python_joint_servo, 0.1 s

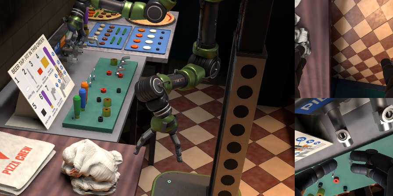R joints 2 29 71 40 -85 110, 669 -164 159, 1 4 -100, -34 -94 -4, 19, tips 0 -19 129, 12 18 130, -12 17 130. L joints 60 -13 115 -36 -110 -66, 183 516 102, 10 17 -98, -100 -1 -10, 126, tips 0 75 145, 12 -74 147, -12 -74 147. Torso joints 749. Base. Camera 107 1697 994, 9 -86 -50, -99 -14 6
right.servo_j([0.034, 0.511, 1.231, 0.697, -1.490, 1.921])
right.gripper.move(0.019)
right.move_thumb(0.000, -0.019, 0.129)
right.move_index(0.012, 0.018, 0.130)
right.move_middle(-0.012, 0.017, 0.130)
left.servo_j([1.045, -0.219, 2.003, -0.627, -1.923, -1.149])
left.gripper.move(0.126)
left.move_thumb(0.000, 0.075, 0.145)
left.move_index(0.012, -0.074, 0.147)
left.move_middle(-0.012, -0.074, 0.147)
torso.move(0.749)
base.move(0.000, 0.000, 0.000)

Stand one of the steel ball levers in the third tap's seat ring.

right.servo_j([0.033, 0.512, 1.227, 0.697, -1.488, 1.919])
right.gripper.move(0.022)
right.move_thumb(0.000, -0.021, 0.132)
right.move_index(0.012, 0.020, 0.133)
right.move_middle(-0.012, 0.020, 0.133)
